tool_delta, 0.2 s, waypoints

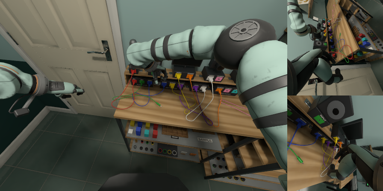R 94 360 398, 30 90 -32, 71 1 70, 10, tips 14 23 91, 15 56 92, 5 36 62. L -291 339 297, -17 90 40, -93 -1 -37, 10, tips 14 -23 90, 15 -56 91, 6 -37 62. Base. Head 0 41. Camera 1365, 0 75 66, 100 0 0

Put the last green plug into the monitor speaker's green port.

R500500500499499500499t500500500i499500500m500500500 L500500500500500500501t500501500i500500500m500500500 B500500499
